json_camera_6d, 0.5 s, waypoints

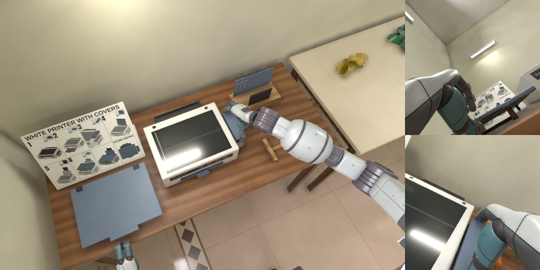R 145 -46 1304, -16 45 88, -39 -85 36, 119, tips 21 -24 145, 30 140 148, 6 140 149. L -310 417 1114, -37 -67 65, 12 66 74, 16, tips 21 -9 153, 29 -44 130, 7 -47 128. Base. Camera 1251, -1 -46 -89
{"right": {"position": [0.145, -0.046, 1.304], "rotation": [-0.909, 0.281, -0.308, -0.386, -0.848, 0.364], "gripper": 0.119, "thumb": [0.021, -0.024, 0.145], "index": [0.030, 0.140, 0.148], "middle": [0.006, 0.140, 0.149]}, "left": {"position": [-0.310, 0.417, 1.114], "rotation": [0.922, -0.351, 0.163, 0.118, 0.658, 0.744], "gripper": 0.016, "thumb": [0.021, -0.009, 0.153], "index": [0.029, -0.044, 0.130], "middle": [0.007, -0.047, 0.128]}, "base": [0.000, 0.000, 0.000]}

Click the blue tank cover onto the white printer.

{"right": {"position": [0.141, -0.033, 1.324], "rotation": [-0.912, 0.298, -0.282, -0.388, -0.851, 0.355], "gripper": 0.119, "thumb": [0.021, 0.007, 0.153], "index": [0.029, 0.117, 0.154], "middle": [0.007, 0.127, 0.151]}, "left": {"position": [-0.310, 0.418, 1.114], "rotation": [0.922, -0.351, 0.163, 0.119, 0.658, 0.744], "gripper": 0.016, "thumb": [0.021, -0.009, 0.153], "index": [0.029, -0.044, 0.130], "middle": [0.007, -0.047, 0.128]}, "base": [0.000, 0.000, 0.000]}
